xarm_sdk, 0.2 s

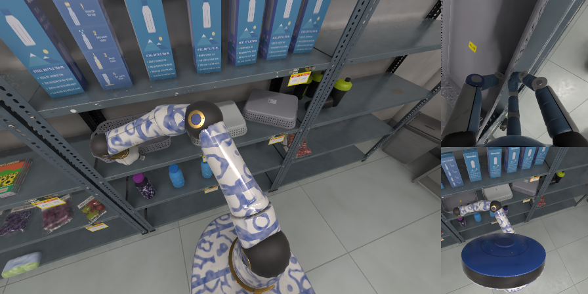R 572 330 464, 50 -7 -86, -86 7 -51, 1, tips 0 -16 144, 5 -1 145, -5 0 145. Base. Camera 15 126 1063, 62 -21 -75, -32 -95 0
arm.set_servo_cartesian([572.1, 330.0, 463.8, -149.4, -1.6, -95.4])
arm.set_gripper_position(8)
arm.move_thumb(0.0, -16.3, 144.4)
arm.move_index(4.5, -1.3, 145.2)
arm.move_middle(-5.0, -0.1, 144.7)
base.move(0.0, 0.0, 0.0)

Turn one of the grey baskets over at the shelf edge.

arm.set_servo_cartesian([586.6, 341.3, 429.5, -148.6, -1.2, -95.5])
arm.set_gripper_position(98)
arm.move_thumb(0.0, -0.1, 135.4)
arm.move_index(-22.3, -13.0, 123.9)
arm.move_middle(19.6, -11.4, 124.9)
